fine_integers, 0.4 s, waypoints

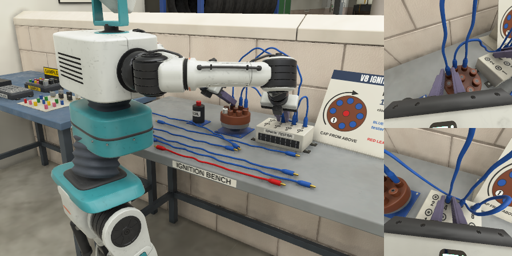R 688 -189 90, 67 32 -67, 43 -90 0, 21. L 623 37 125, 81 -7 -58, -8 -100 0, 21. Base. Camera -406 -948 521, 60 73 -34, 77 -64 -1
68766,-18855,9025,-26484,-5936,-11810,2069,62339,3703,12452,27605,-1093,14132,2067,0,0,0

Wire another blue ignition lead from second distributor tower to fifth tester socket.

67111,-19669,10726,-26476,-5928,-11811,2069,60264,3848,13940,27609,-1100,14123,2067,13,-1,1
